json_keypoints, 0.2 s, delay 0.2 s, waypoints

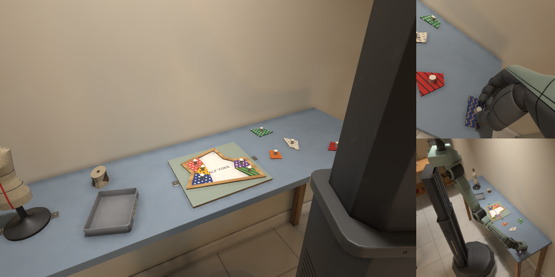R 539 -337 53, -1 1 -100, 94 35 0, 22, tips 19 36 149, 30 76 150, 8 77 150, -13 48 80. Base. Camera -335 251 552, 86 3 -51, 1 -100 -5
{"arm": {"points": [539.7, -337.7, 172.9, 519.3, -344.0, 53.0, 558.5, -329.6, 52.8], "thumb": [18.8, 35.8, 148.8], "index": [30.4, 76.4, 149.9], "middle": [8.5, 77.0, 149.8], "ring": [-13.5, 48.3, 79.6]}, "base": [0.0, 0.0, 0.000]}

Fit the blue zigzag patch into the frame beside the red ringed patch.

{"arm": {"points": [540.1, -338.0, 169.2, 519.8, -344.8, 49.3, 559.1, -330.5, 49.2], "thumb": [19.0, 35.8, 148.8], "ring": [-13.5, 48.3, 79.0]}}
